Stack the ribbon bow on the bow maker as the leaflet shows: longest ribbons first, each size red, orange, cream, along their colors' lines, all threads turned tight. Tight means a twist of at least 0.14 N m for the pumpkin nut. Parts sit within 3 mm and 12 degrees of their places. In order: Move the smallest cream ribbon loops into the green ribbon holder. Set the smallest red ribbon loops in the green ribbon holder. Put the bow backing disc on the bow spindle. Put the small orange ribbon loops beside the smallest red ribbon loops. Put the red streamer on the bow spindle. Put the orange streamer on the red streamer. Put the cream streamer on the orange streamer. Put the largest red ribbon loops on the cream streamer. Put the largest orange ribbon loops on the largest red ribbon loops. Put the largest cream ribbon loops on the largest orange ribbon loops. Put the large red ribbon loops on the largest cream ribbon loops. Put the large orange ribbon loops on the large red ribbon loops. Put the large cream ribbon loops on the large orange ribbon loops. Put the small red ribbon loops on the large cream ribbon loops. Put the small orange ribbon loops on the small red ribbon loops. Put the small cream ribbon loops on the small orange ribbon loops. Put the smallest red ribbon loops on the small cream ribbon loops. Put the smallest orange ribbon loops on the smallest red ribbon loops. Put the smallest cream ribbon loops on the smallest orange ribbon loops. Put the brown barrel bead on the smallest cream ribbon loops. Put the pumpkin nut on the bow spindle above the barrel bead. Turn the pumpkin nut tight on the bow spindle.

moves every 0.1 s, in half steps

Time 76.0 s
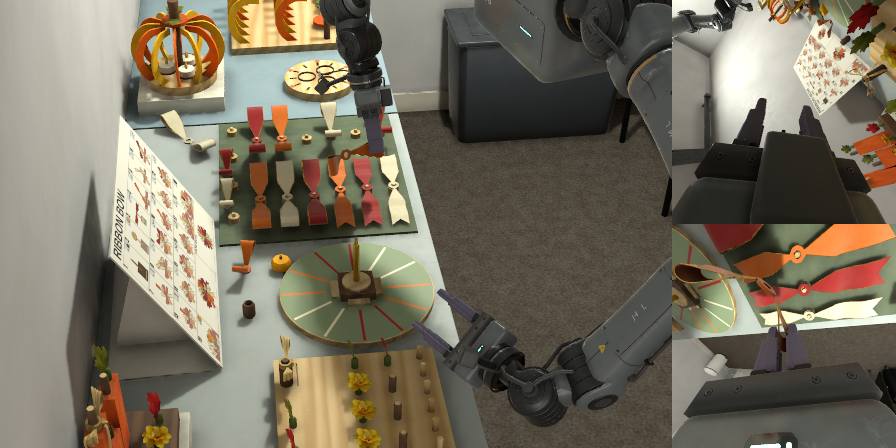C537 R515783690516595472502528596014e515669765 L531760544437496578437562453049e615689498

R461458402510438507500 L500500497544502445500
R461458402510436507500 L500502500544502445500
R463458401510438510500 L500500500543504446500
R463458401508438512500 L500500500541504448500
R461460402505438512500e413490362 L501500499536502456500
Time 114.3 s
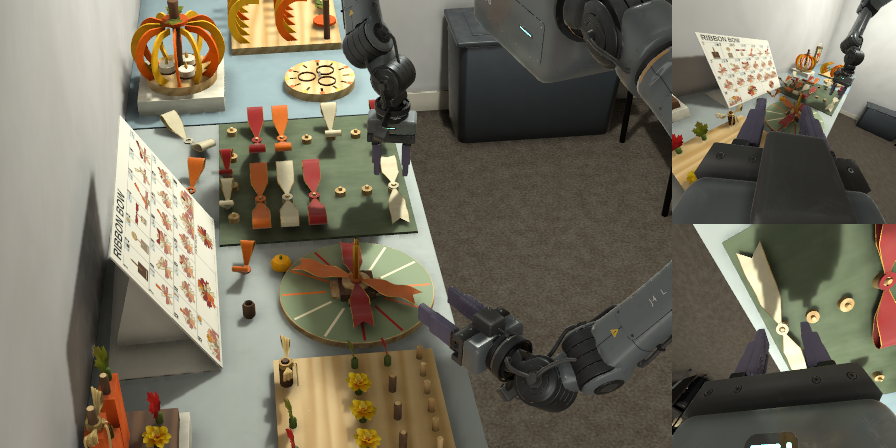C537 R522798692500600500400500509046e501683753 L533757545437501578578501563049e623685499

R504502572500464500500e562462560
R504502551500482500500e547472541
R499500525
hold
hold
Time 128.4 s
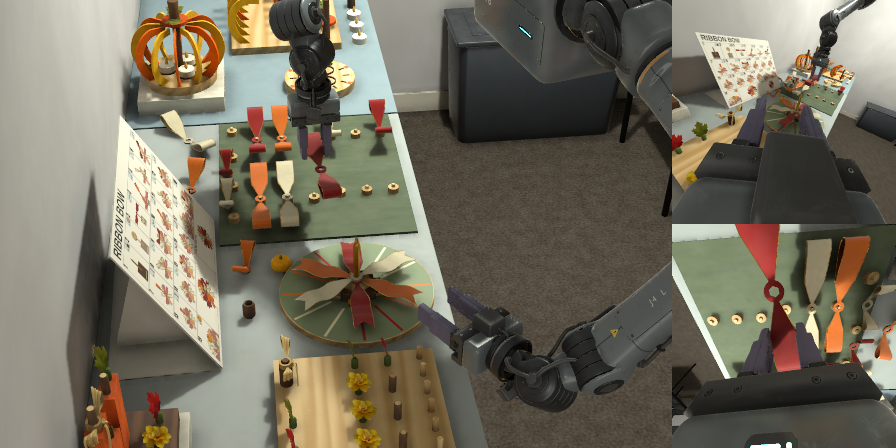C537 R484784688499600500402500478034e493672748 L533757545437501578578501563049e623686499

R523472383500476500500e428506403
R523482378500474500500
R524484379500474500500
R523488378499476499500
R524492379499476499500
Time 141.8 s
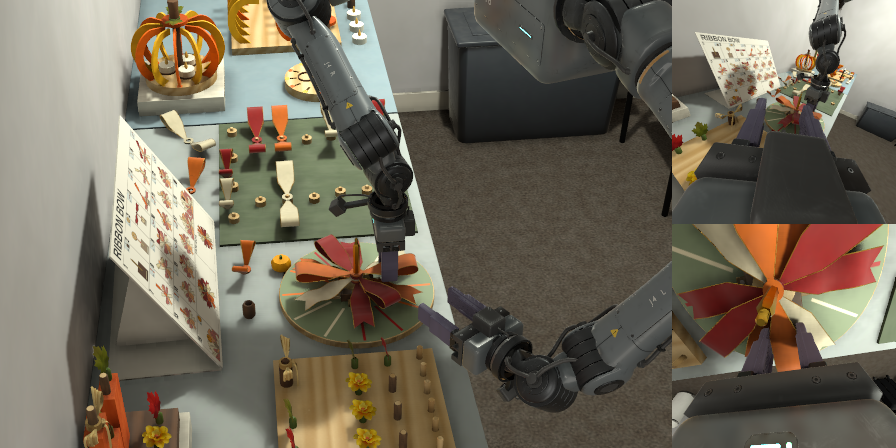C537 R519802617501600501491500600034e481695669 L533757545437501578578501563049e623685499

hold
hold
hold
hold
R499488501
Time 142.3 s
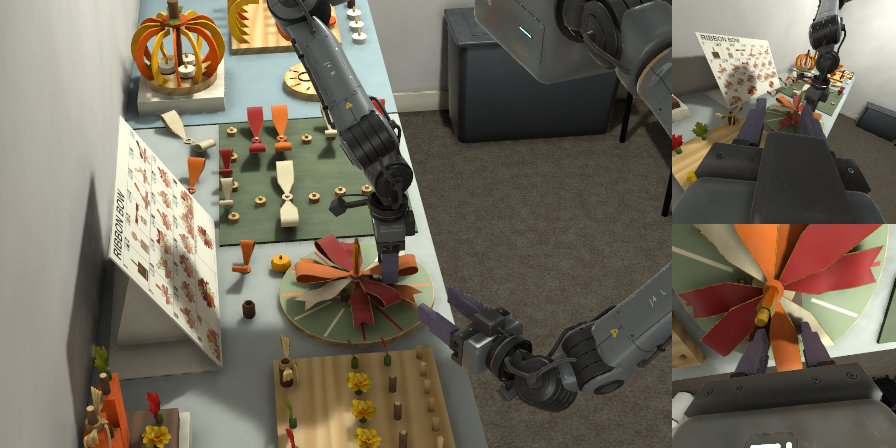C537 R519802617501600501491500600046e481695669 L533757545437501578578501563049e623685499

R499466501
R485456522500494500500
R464462558500484500500e470454556
R446474586500468500500
R439488593500450500500
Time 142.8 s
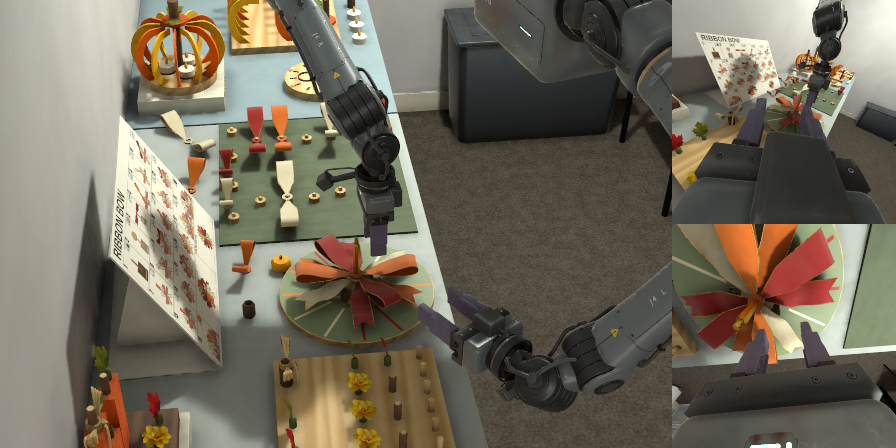C537 R511792629501600501477500597046e474685681 L533757545437501578578501563049e623685499

R440498594500438500500
R440500594500436500500e495472603
R440500594499436501500e506480615
R440500594499436501500e517484618
R437500594500434500500e528490618
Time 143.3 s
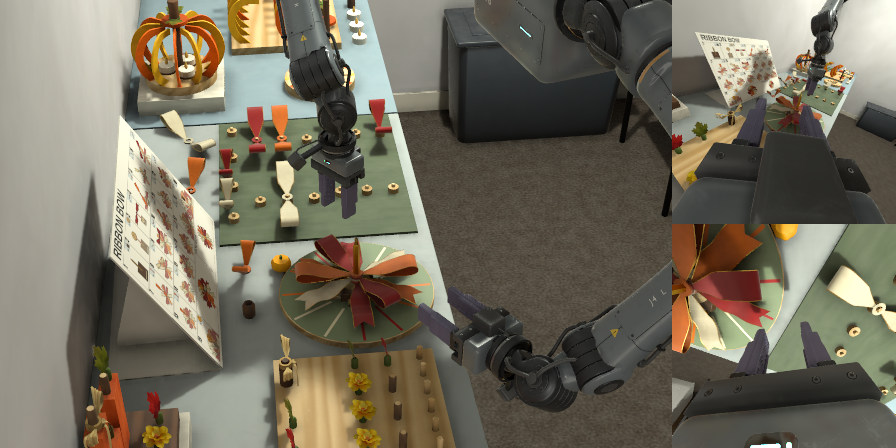C537 R494792655500600500426500567046e474677711 L533757545437501578578501563049e623685499

R439502595500434500500e537492613
R440502594499436501500e540488599
R440504594499436501500e541484585
R439508593500436500500e540488572
R442514590500440500500
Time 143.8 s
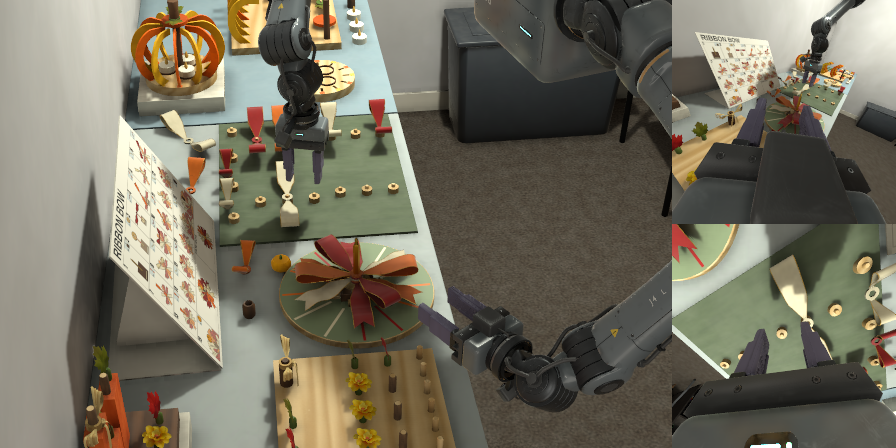C537 R479793679500600499402500518046e485674737 L533757545437501578578501563049e623685499

R451518576500456500500
R464516555500476500500e522506526
R479512533e518512519
hold
hold
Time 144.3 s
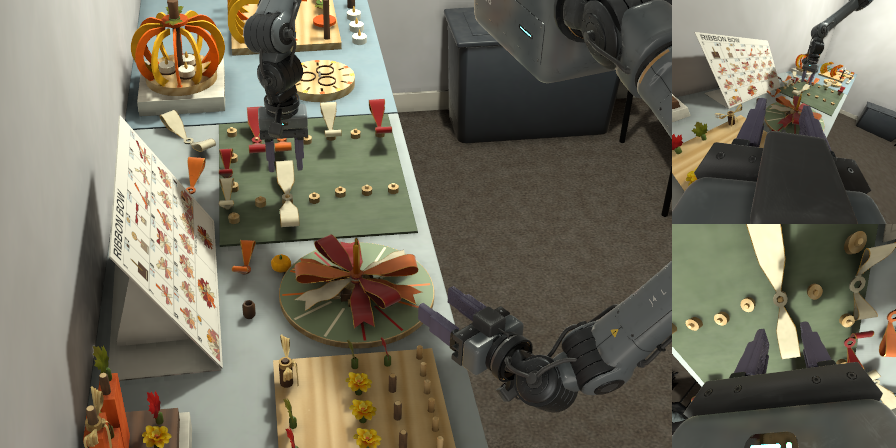C537 R469797695500600499400500490046e490675744 L533757545437501578578501563049e623685499

R499500499
hold
hold
hold
R498516513501498501500
R498532524
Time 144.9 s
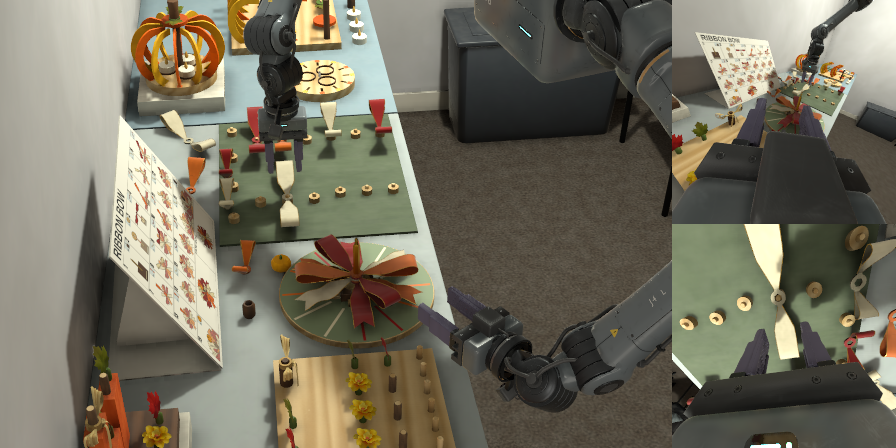C537 R468799697500600500401500490046e490675744 L533757545437501578578501563049e623685499

R499542525
R498544521
R498538510
R500530503
R500518500
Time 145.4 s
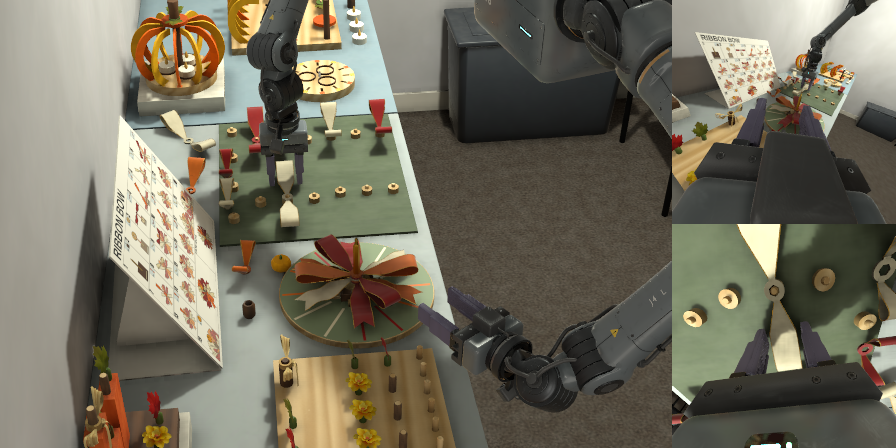C537 R468809700500600500401500490046e490680741 L533757545437501578578501563049e623685499

hold
hold
hold
R500500500500500500484
hold
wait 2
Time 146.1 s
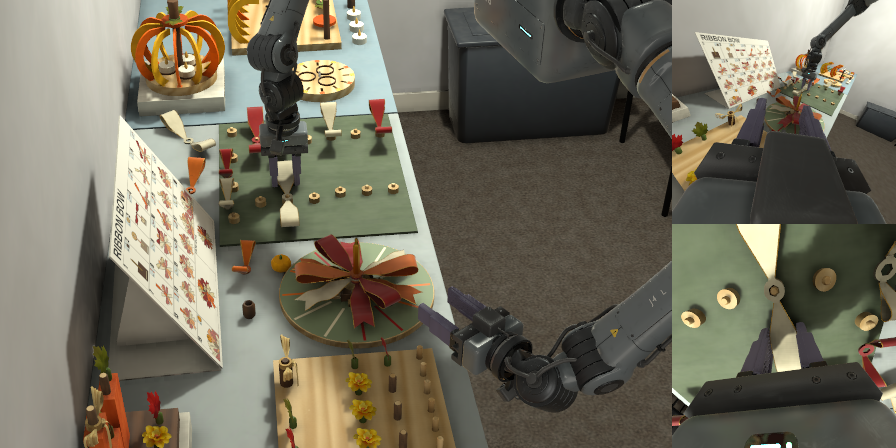C537 R468810700500600500401500490035e490681741 L533757545437501578578501563049e623685499

hold
hold
R500488500
R500468500
R506446489500502500500
R517430468500504500500
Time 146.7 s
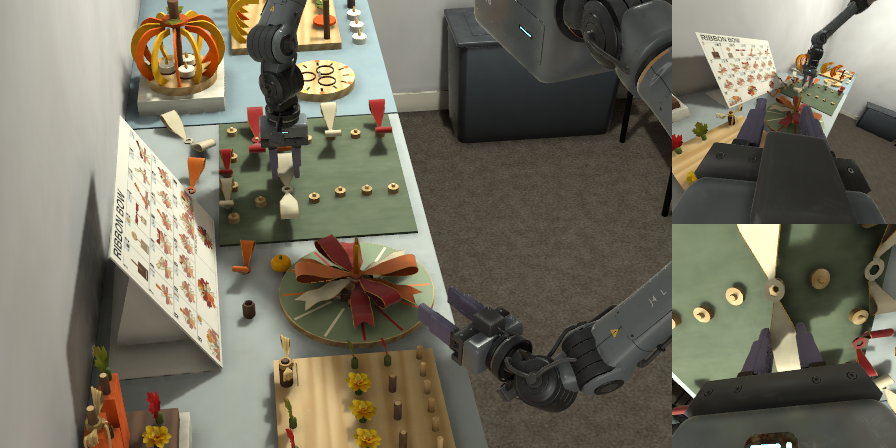C537 R469803699499600500400499490034e491677744 L533757545437501578578501563049e623685499

R532428446500510500500
R544436427501516499500e482482484
R550450415501520499500
R553462407500522500500
R557468406500522500500
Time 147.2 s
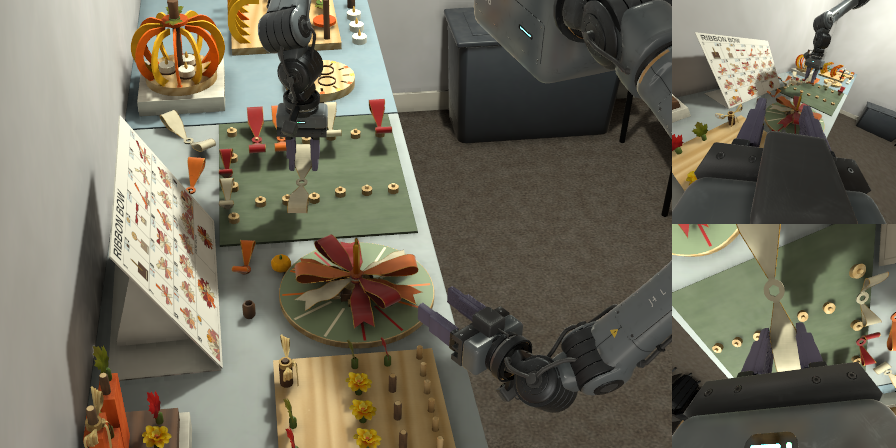C537 R480787679499600500400499506034e486674739 L533757545437501578578501563049e623686499

R557470406500522500500
R554472406499522499500e459512418
R554476406499522499500e461512408
R556480404500524500500e466518395
R557484403500524500500
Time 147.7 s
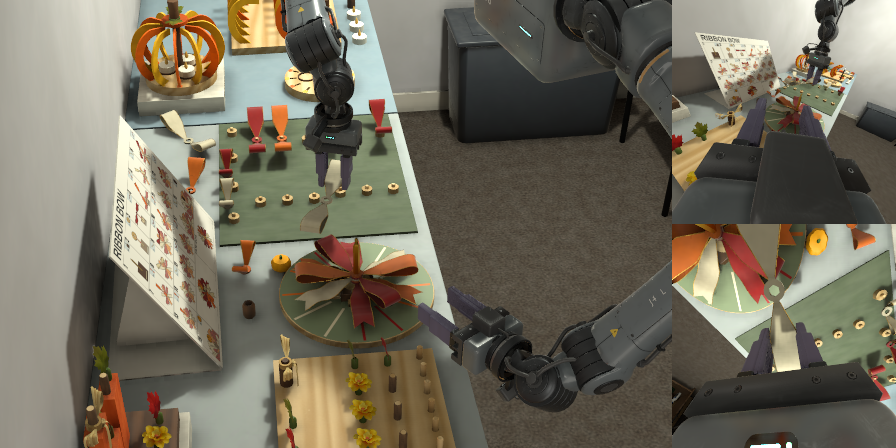C537 R494780655499600500403499524034e476678715 L533757545437501578578501563049e623685499

R556490404500520500500
R556494410501518499500e485502375
R547498424499514499500e493492392
R530500444500508500500
R519504471
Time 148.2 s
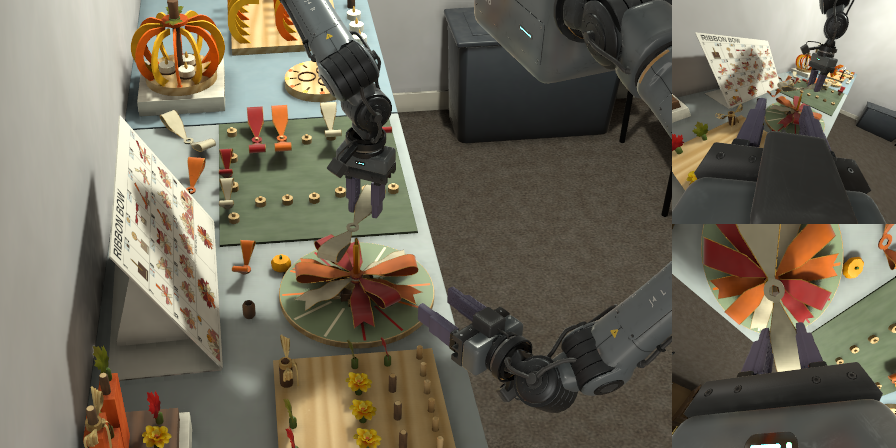C537 R509778630500600501409499540034e473680686 L533757545437501578578501563049e623686499

R508508488
R500510497
R499510501
hold
R500502500
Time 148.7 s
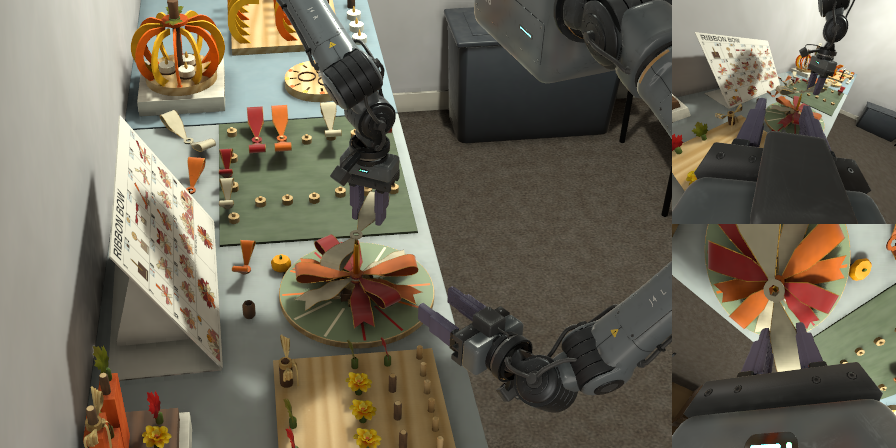C537 R510780629500600501409499541034e473682684 L533757545437501578578501563049e623685499

hold
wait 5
R500502503
R500506503
R501514501
R500522500
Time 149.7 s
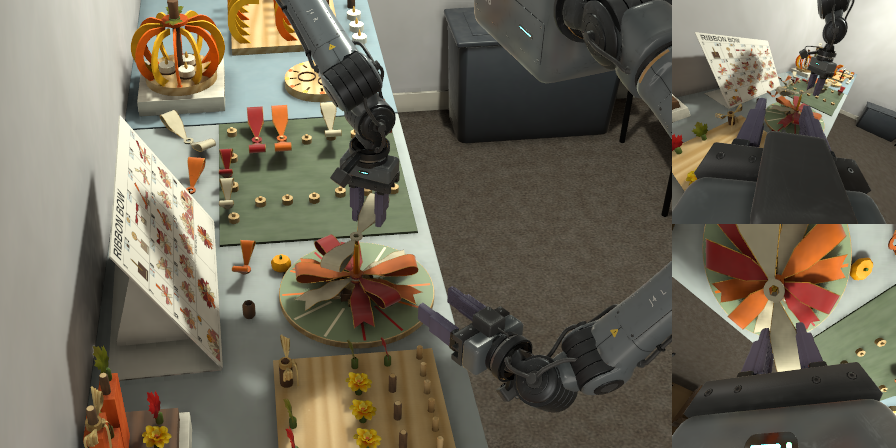C537 R510782629500600501409499541034e473683684 L533757545437501578578501563049e623685499

R500526500
R500530500
R500538500
R500544500497502500500
R500548500
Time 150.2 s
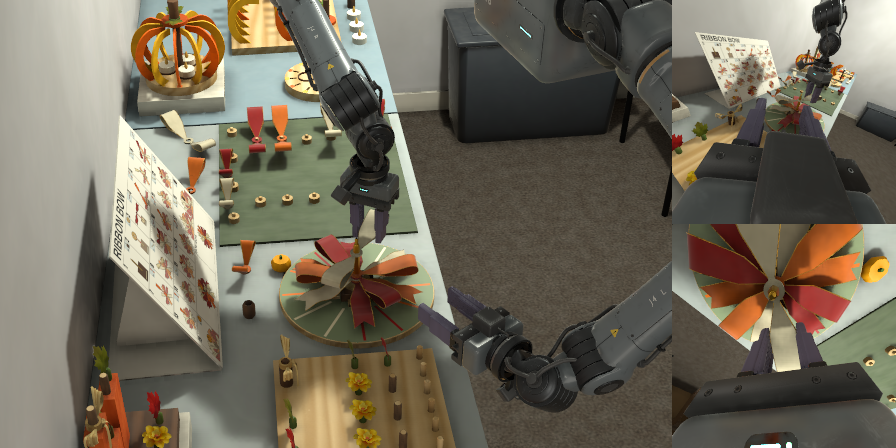C537 R510791629500600500409500541034e475689685 L533757545437501578578501563049e623685499

R499550501
R500542500
R500528500
R500514500
hold
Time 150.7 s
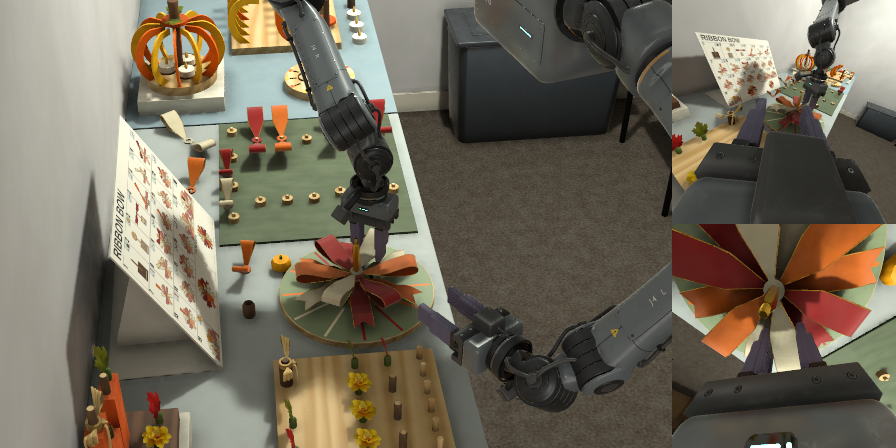C537 R510801629500600500409500541034e478694685 L533757545437501578578501563049e623685499

hold
R500498500500500500512
hold
hold
hold
R499496501
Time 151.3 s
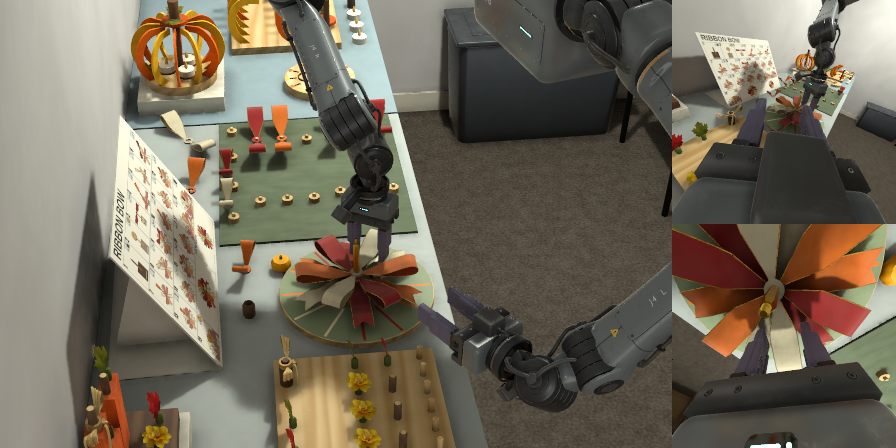C537 R510801629500600499409500541046e478694685 L533757545437501578578501563049e623685499

R500478503
R495458510500502500500
R475458540500512500500
R456468576501526499500
R450484587501544499500
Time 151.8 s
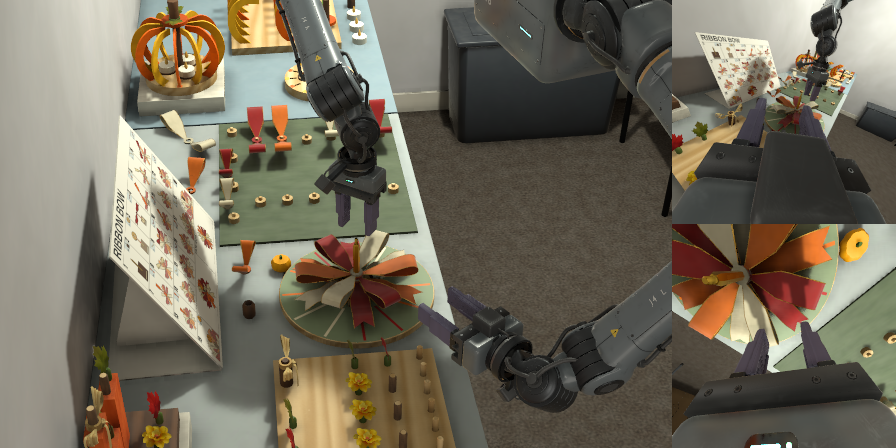C537 R504792641500600500416500554046e475688696 L533757545437501578578501563049e623685499

R453496582500558500500e508480599
R456502576500564500500e514482594
R456502576500564500500e519484588
R456502576500564500500
R456500576500564500500
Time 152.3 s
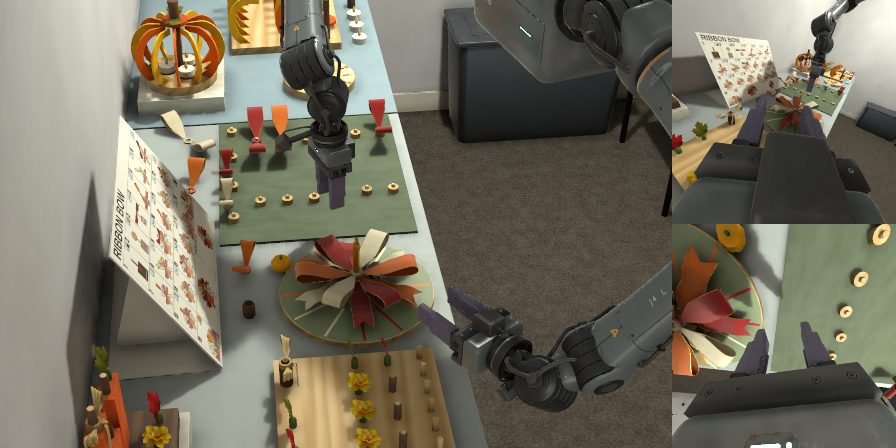C537 R491792662500600500463500593046e480683722 L533757545437501578578501563049e623685499

R456502579500564500500
R455502578500564500500
R456502576500564500500
R456500576500564500500
R456502576501564501500
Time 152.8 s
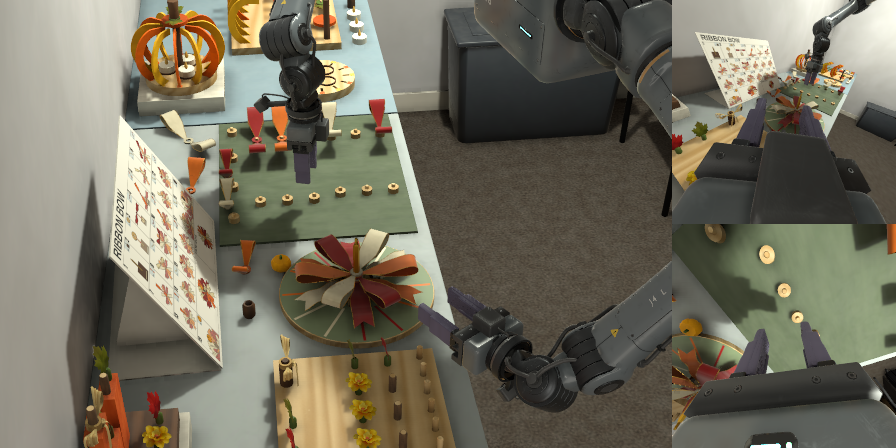C537 R479792684500600500525500597046e490679742 L533757545437501578578501563049e623685499

R456502576501564501500e530484541
R456502576500562500500e527478538
R455500578500562500500
R456500576500564500500
R456502576500564500500
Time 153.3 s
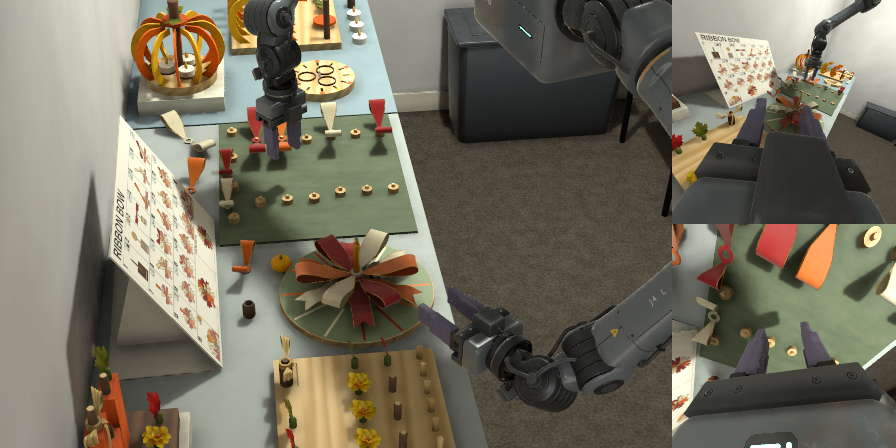C537 R466792706500600500577500564046e498675752 L533757545437501578578501563049e623685499

R456502576500564500500
R456500576501564501500
R455500580501560501500
R453502582500552500500
R461502567500532500500
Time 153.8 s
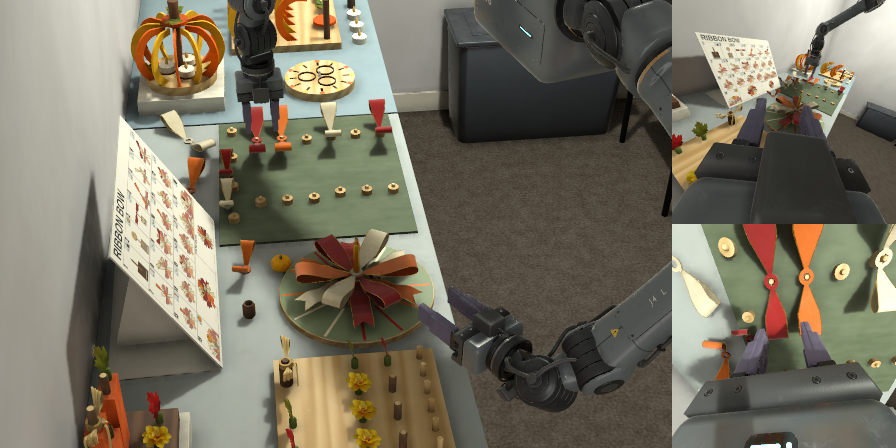C537 R454793728500600500599500513046e502674756 L533757545437501578578501563049e623685499

R474500546500514500500
R486500524
hold
hold
hold
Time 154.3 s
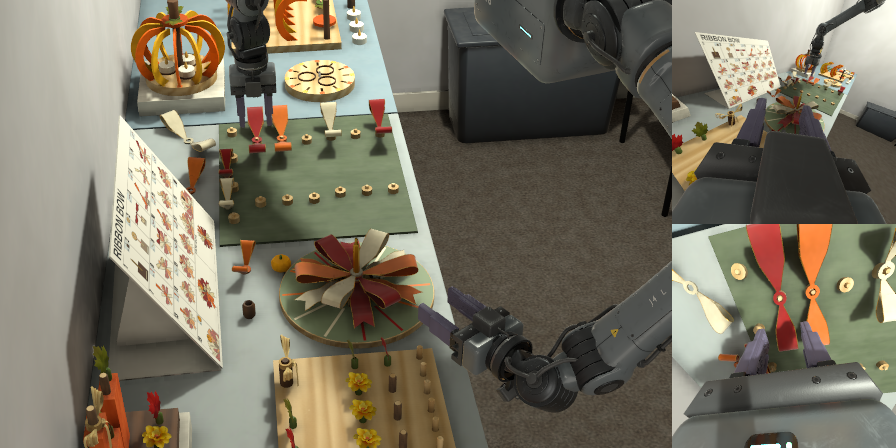C537 R451793732500600500599500510046e502674756 L533757545437501578578501563049e623685499

hold
R502516487
R502532476
R502542473
R501542480e481518477
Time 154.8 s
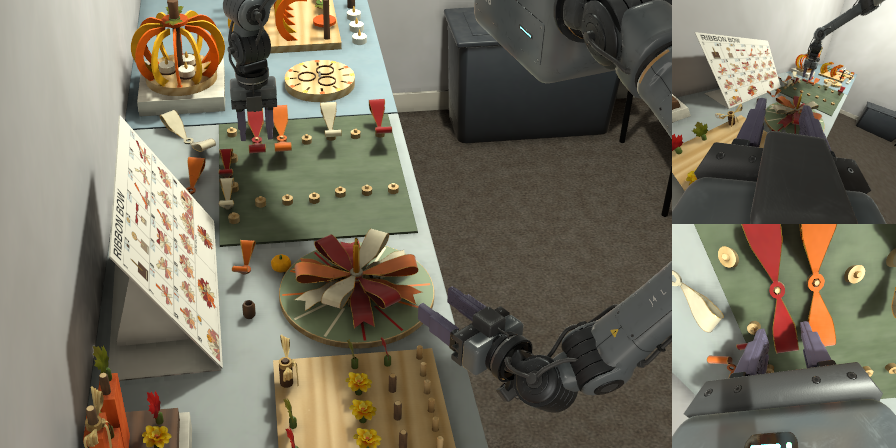C537 R452800728500600500599500510046e499677753 L533757545437501578578501563049e623685499

R500538492
R499528499
R503516500
hold
R499500499
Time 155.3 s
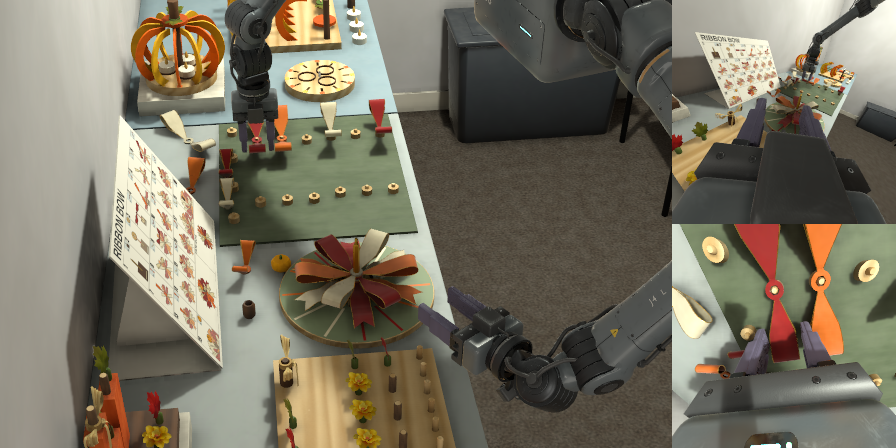C537 R452805727500600500599500510046e497680749 L533757545437501578578501563049e623685499

hold
R500500500500500500484
hold
hold
hold
hold
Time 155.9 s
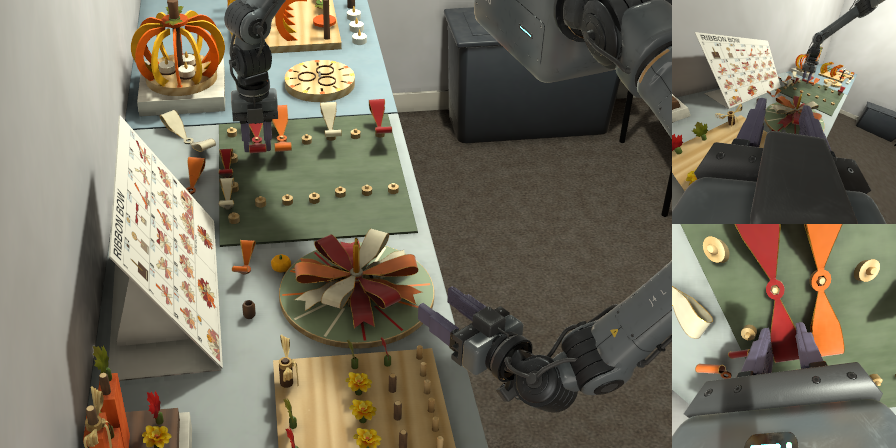C537 R452805727500600500599500510034e497680749 L533757545437501578578501563049e623685499

hold
R500496500
R500476500
R502452493
R512432472
R525424441
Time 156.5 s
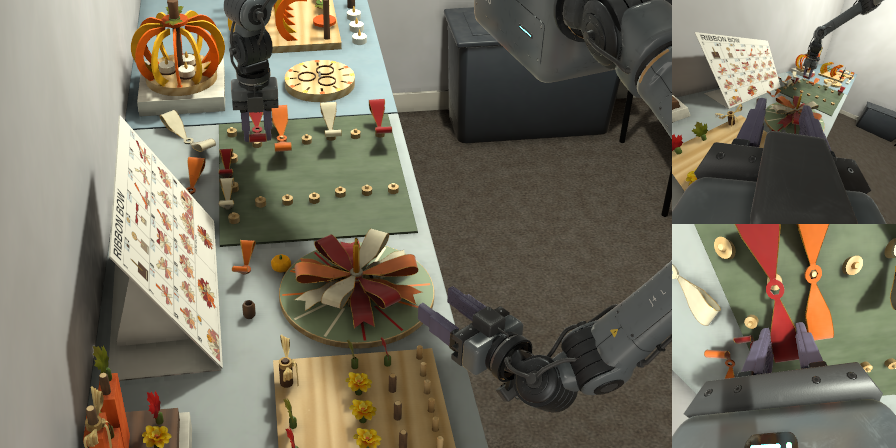C537 R453795724499600500599501510034e500676753 L533757545437501578578501563049e623685499

R536438415
R545458398
R548474390e473504474
R548482387e463508463
R548484387e459512456
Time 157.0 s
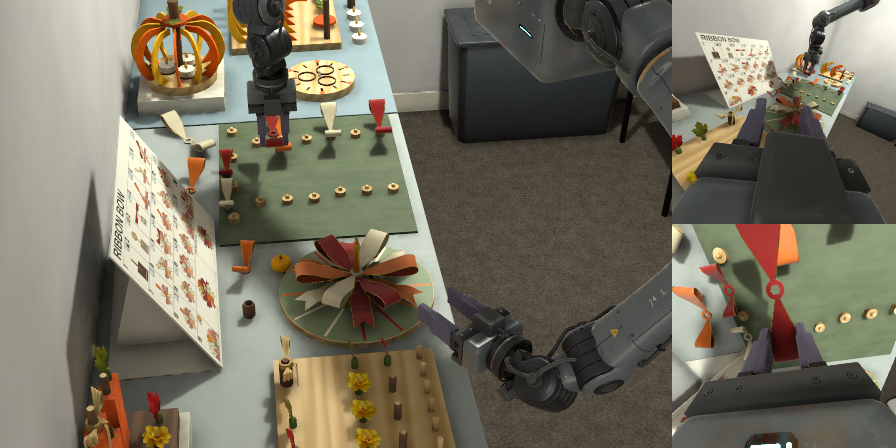C537 R465784696499600500599501510034e496674750 L533757545437501578578501563049e623686499

R549486389
R548484387
R549484389
R549484389
R548484387e454520406
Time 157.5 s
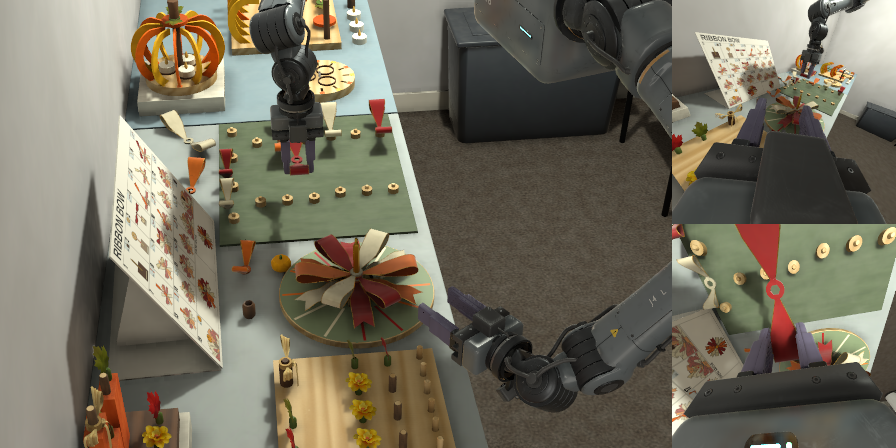C537 R478779665499600500599501510034e483680732 L533757545437501578578501563049e623686499

R548484387e454508392
R548484387e452484378
R548484387e459476371
R548486390e472474367
R549490389e486480368
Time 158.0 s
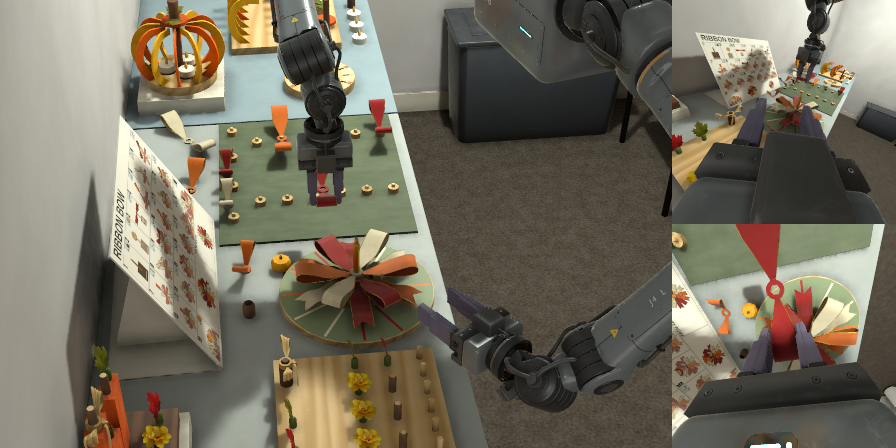C537 R492775633500600500599500510034e472677697 L533757545437501578578501563049e623686499

R548492387e499480367
R549494391e512488374
R545496398e521502393
R535498421e523510422
R523502448e517506448
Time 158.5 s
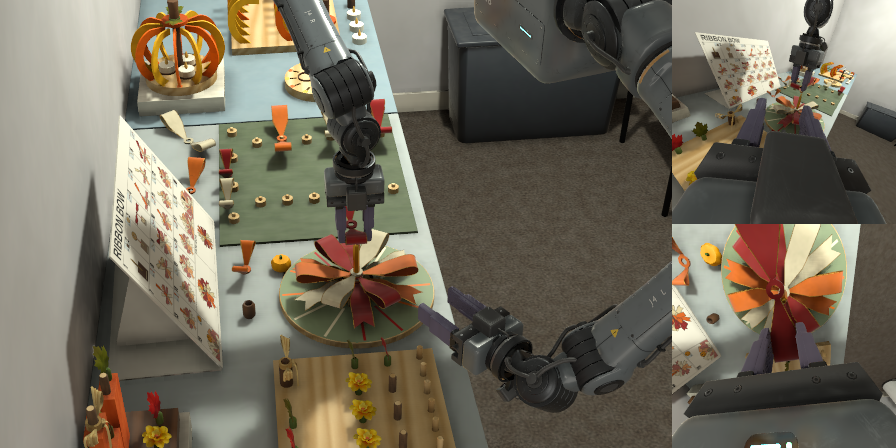C537 R504774607500600500599500510034e475676665 L533757545437501578578501563049e623686499

R509506475
R503510492
R500512500
R499508501
R499504501
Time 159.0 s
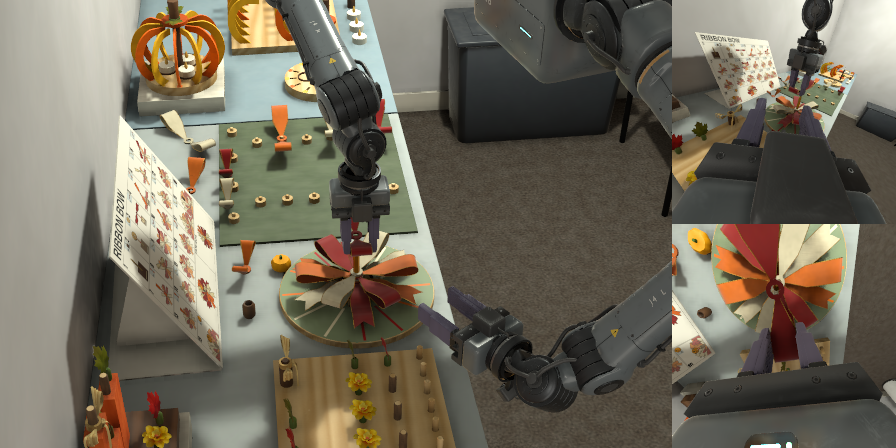C537 R506776602500600500599500510034e477677662 L533757545437501578578501563049e623686499

hold
hold
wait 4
R501502499
R503506500
R503516500
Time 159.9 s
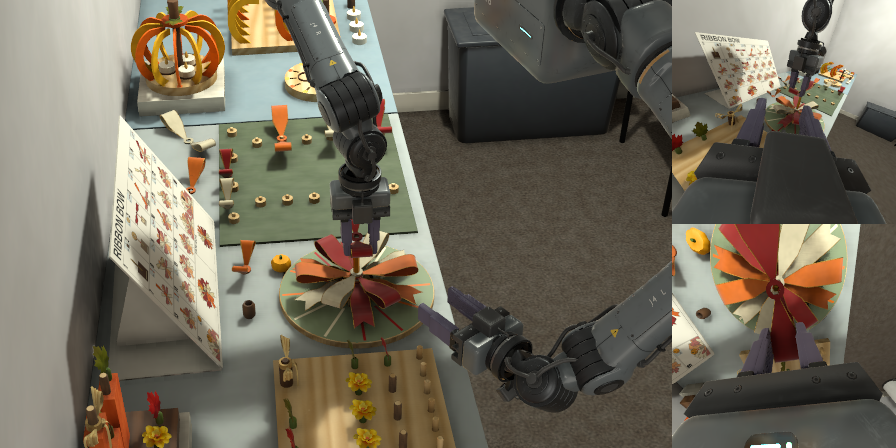C537 R506777602500600500599500510034e477678662 L533757545437501578578501563049e623686499

R500528500
R500534500
R500538500
R500550500500502500500
R500558500
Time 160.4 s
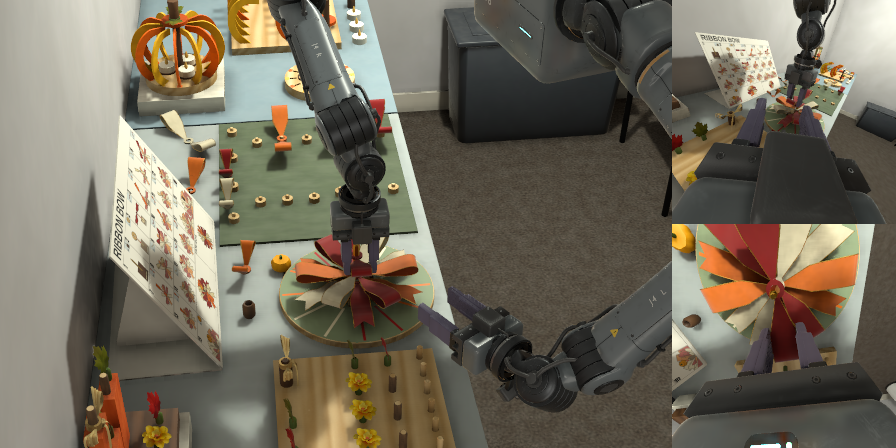C537 R506789602500600501600500509034e479684661 L533757545437501578578501563049e623686499

R501550499
R500536500
R500518500
hold
R500500500
hold
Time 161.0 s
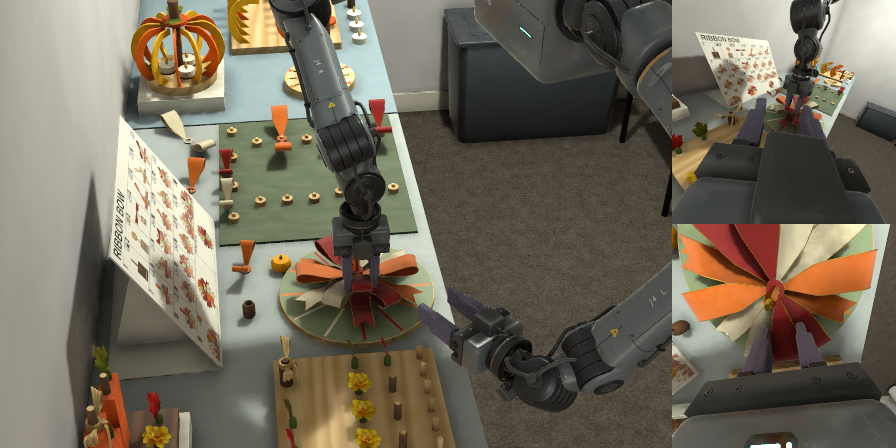C537 R506796602500600500600500509034e481689660 L533757545437501578578501563049e623686499

R500500500501500499512
hold
R500500500500500500500
hold
hold
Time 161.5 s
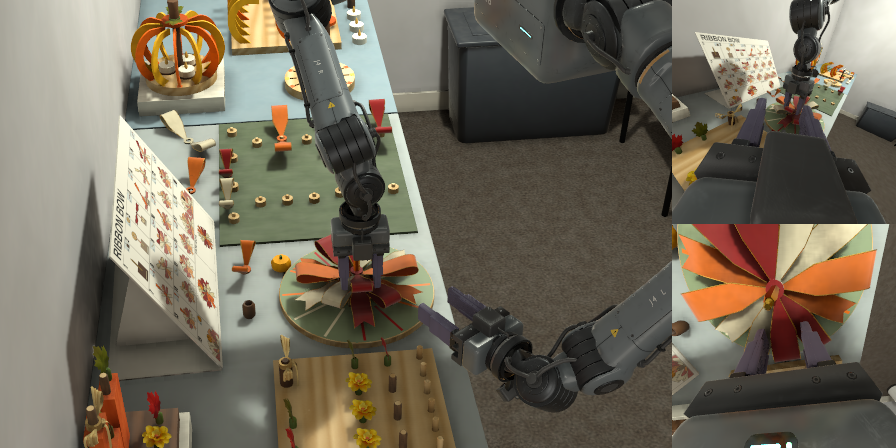C537 R506796602500600501600500509046e481689660 L533757545437501578578501563049e623686499

hold
R499496501
R499476501e493482501
R498454504e486468505
R492430524e475456526
R484418548e466448554
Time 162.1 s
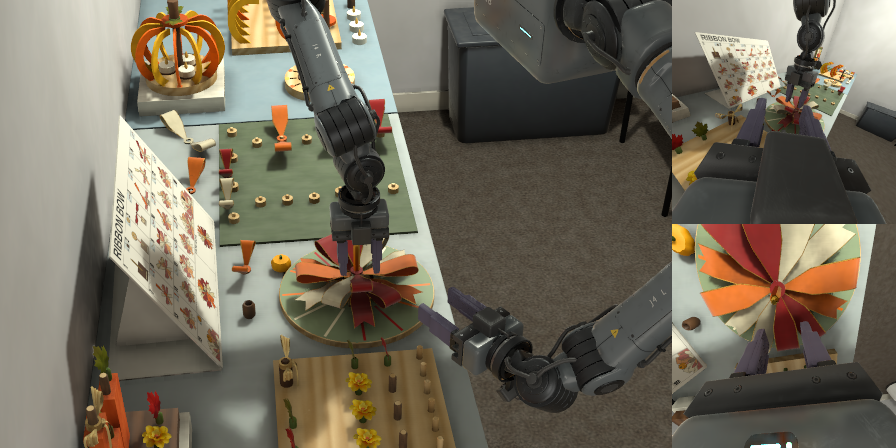C537 R506788603500600501600500509046e478683663 L533757545437501578578501563049e623686499

R475432576e465452579
R470456597e470464599
R466478611e479476610
R465494615e487480618
R466500616e499482619
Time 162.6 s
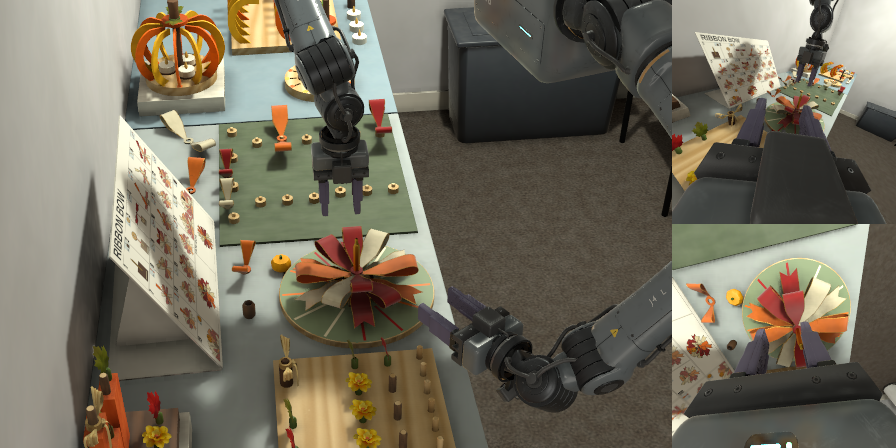C537 R497775631500600501600500509046e471673691 L533757545437501578578501563049e623685499

R465502615e508482623
R463502613e520484624
R465500615e531484624
R465500615e540478619
R463500613e548476614
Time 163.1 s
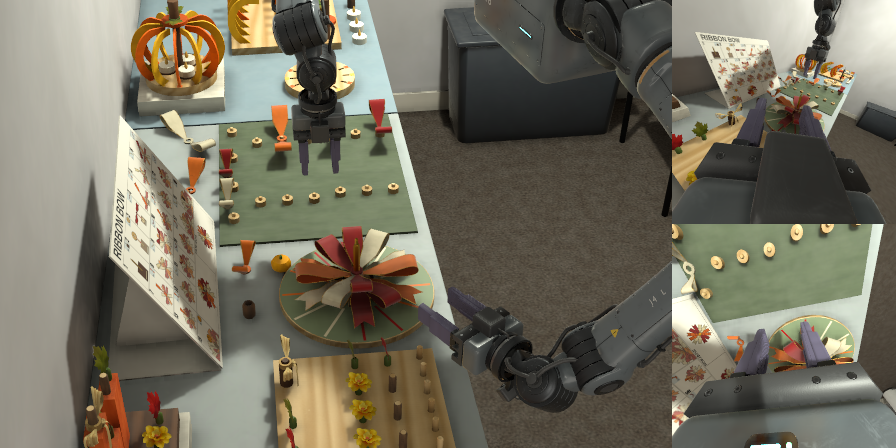C537 R487775663500600501600500509046e478668726 L533757545437501578578501563049e623686499

R463500613
R465500615
R465502615
R463500613
R463500613499500501500
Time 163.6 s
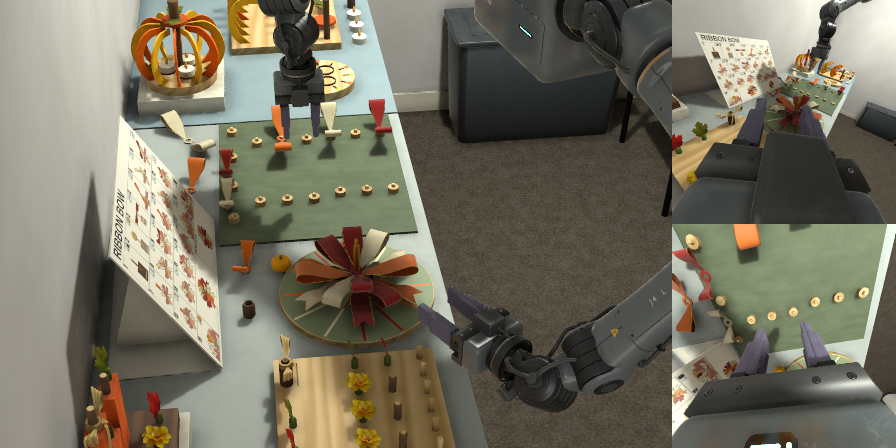C537 R477775695500600500600500509046e497664753 L533757545437501578578501563049e623685499

R465504612
R465518612
R465536606
R471556592
R477568576
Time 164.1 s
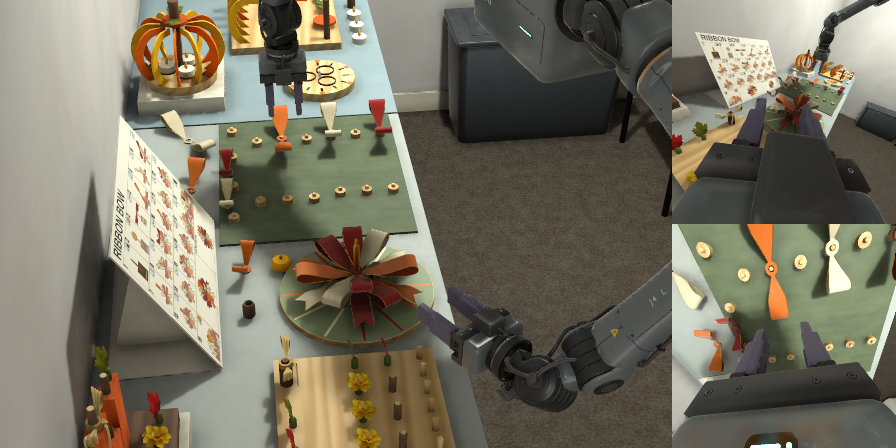C537 R467783725500600500600500509046e510665763 L533757545437501578578501563049e623685499

R483560552
R490544531
R497522514
R500506503
R497500500
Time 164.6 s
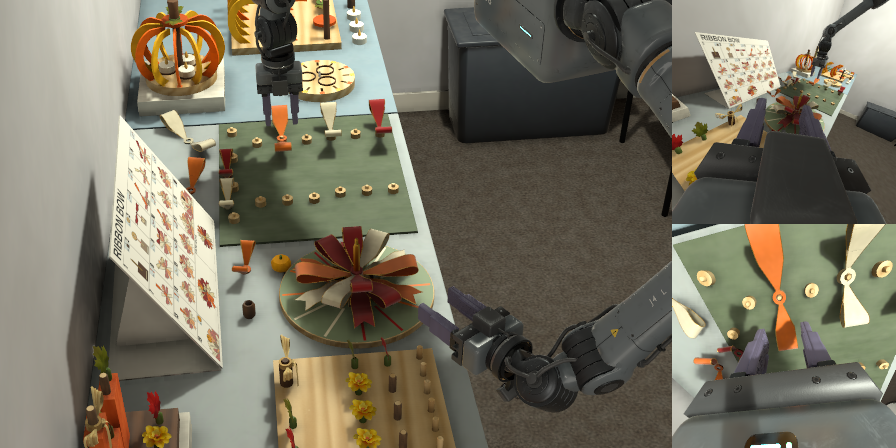C537 R465793733500600500600500509046e507668761 L533757545437501578578501563049e623685499

hold
hold
R502514487
R502530476
R502540476
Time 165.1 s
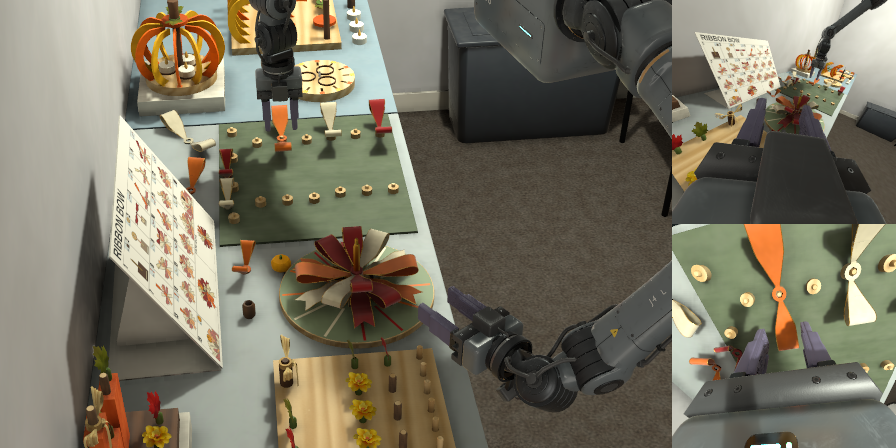C537 R465795731500600500600500509046e504669759 L533757545437501578578501563049e623686499

R501542483
R500538492
R500528497
R501516501
hold
